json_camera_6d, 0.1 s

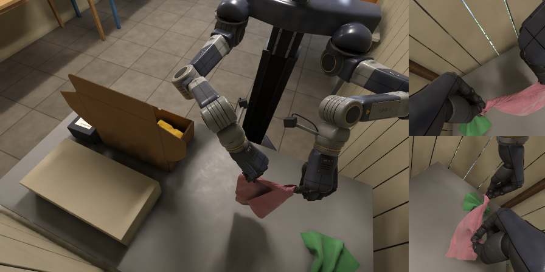R 131 107 671, -4 58 81, 88 41 -25, 0, tips 10 44 122, 17 53 124, 6 45 62, -10 43 56, -22 42 51. L 267 150 627, -4 59 81, 23 -78 58, 0, tips 12 -45 123, 21 -49 125, 1 -50 127, -13 -47 122, -28 -49 109. Base. Camera 1642, 4 -59 -81
{"right": {"position": [0.131, 0.107, 0.671], "rotation": [0.475, -0.703, 0.530, 0.879, 0.407, -0.249], "gripper": 0.000, "thumb": [0.010, 0.044, 0.122], "index": [0.017, 0.053, 0.124], "middle": [0.006, 0.045, 0.062], "ring": [-0.010, 0.043, 0.056], "little": [-0.022, 0.042, 0.051]}, "left": {"position": [0.267, 0.150, 0.627], "rotation": [-0.973, -0.203, 0.106, 0.227, -0.782, 0.581], "gripper": 0.000, "thumb": [0.012, -0.045, 0.123], "index": [0.021, -0.049, 0.125], "middle": [0.001, -0.050, 0.127], "ring": [-0.013, -0.047, 0.122], "little": [-0.028, -0.049, 0.109]}, "base": [0.000, 0.000, 0.000]}

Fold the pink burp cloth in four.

{"right": {"position": [0.131, 0.107, 0.671], "rotation": [0.475, -0.703, 0.530, 0.879, 0.407, -0.249], "gripper": 0.000, "thumb": [0.019, 0.072, 0.107], "index": [0.023, 0.023, 0.106], "middle": [0.006, 0.045, 0.063], "ring": [-0.010, 0.044, 0.056], "little": [-0.022, 0.042, 0.051]}, "left": {"position": [0.267, 0.149, 0.626], "rotation": [-0.996, -0.089, 0.028, 0.089, -0.807, 0.584], "gripper": 0.000, "thumb": [0.020, -0.079, 0.104], "index": [0.019, -0.029, 0.116], "middle": [0.006, -0.037, 0.119], "ring": [-0.013, -0.047, 0.122], "little": [-0.028, -0.050, 0.109]}, "base": [0.000, 0.000, 0.000]}
